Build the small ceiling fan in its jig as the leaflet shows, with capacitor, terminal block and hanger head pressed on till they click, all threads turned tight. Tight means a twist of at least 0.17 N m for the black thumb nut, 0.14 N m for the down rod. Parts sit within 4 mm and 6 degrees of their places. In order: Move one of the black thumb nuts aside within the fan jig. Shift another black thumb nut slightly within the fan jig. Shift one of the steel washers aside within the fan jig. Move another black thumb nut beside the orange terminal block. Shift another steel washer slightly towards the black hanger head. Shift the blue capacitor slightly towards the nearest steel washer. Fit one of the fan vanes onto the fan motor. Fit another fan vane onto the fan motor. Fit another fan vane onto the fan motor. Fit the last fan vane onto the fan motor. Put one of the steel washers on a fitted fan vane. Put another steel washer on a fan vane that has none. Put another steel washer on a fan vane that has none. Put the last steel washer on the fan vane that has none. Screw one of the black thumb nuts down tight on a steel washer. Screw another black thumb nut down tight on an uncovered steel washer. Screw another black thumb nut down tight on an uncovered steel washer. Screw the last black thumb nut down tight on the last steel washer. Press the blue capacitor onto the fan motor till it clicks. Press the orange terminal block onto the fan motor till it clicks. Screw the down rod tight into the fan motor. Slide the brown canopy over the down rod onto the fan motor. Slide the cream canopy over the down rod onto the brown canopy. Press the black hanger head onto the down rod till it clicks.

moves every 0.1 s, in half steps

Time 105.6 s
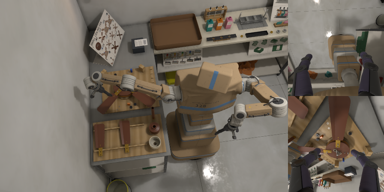C563 R405877456525594522423506563082t500450646i500549647e456818439 L619902379500600500401500488126t500575646i500426647e671815387

R503406503
R503434503
R504466501e498504496
R504488501500500500500e500498494
hold
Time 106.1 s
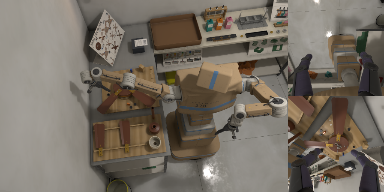C563 R405862456525594522423506563082t500450646i500549647e456818440 L619902379500600500401500488126t500575646i500426647e670815387

hold
hold
hold
R503496503 L503494503
R503486503e496498502 L503486503e498498496
R505474504e495486506 L502474501e499490492
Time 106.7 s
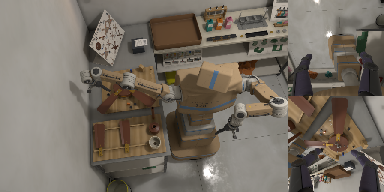C563 R405860456525594522423506563082t500450646i500549647e456818441 L619900379500600500401500489126t500575646i500426647e671814387

R503462503e495474506 L500462503e497480492
R503452503e493472505 L502452504e497470495
R504446501e492472503 L503444503e498464499
R504452501e495472503 L502452501e497466497
R503456503e496468502 L502458501e495468496
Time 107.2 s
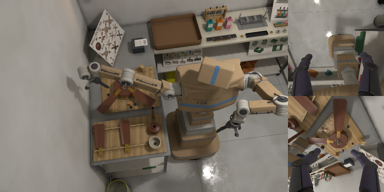C563 R405848456525594522423506563082t500450646i500549647e455809442 L619888379500600500401500489126t500575646i500426647e672806386

R503458503e496466502 L503460503e495468496
R503458503e496464502 L503456503e497466497
R506456502e496462502 L500454503e495464496
R506456502e496466502 L500458503e494466498
R503456503e496466499 L503456503e496464499
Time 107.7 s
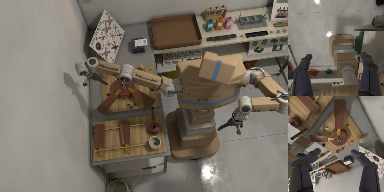C563 R405837456525594522423506563082t500450646i500549647e455799443 L619876379500600500401500488126t500575646i500426647e671797385

R503458503e496466499 L503458503e497466497
R506460502e497466500 L503460503e495468496
R506458502e497466500 L500460503e495468496
R503460503e497468500 L500460503e495468496
R503458503e496468499 L503458503e495468496
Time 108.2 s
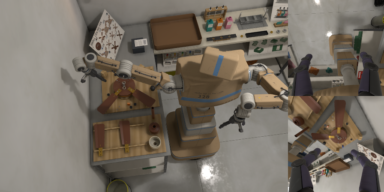C563 R405826456525594522423506563082t500450646i500549647e454789443 L619866379500600500401500488126t500575646i500426647e672789385

R503460503e497466500 L503462503e497472495
R506470502e499464502 L503472503e494476492
R506484502e499478502 L503484503e494486492
Re497494500 Le494494498
hold
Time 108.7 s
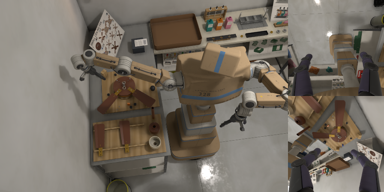C563 R405821456525594522423506563082t500450646i500549647e454781444 L619861379500600500401500488126t500575646i500426647e672784384

hold
hold
hold
R504498498499502502500
R501508487495510503500
R496520465488524505500e498502493
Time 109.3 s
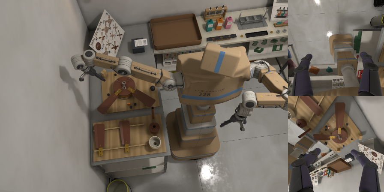C563 R405823453525595518426507567082t500450646i500549647e454781444 L619861379500600500401500488126t500575646i500426647e672784384

R490534435481542507500e499498489
R488542410476558506500e501494487
R490548387475574502500e503492484
R495554366476588497500
R506556351481598489500
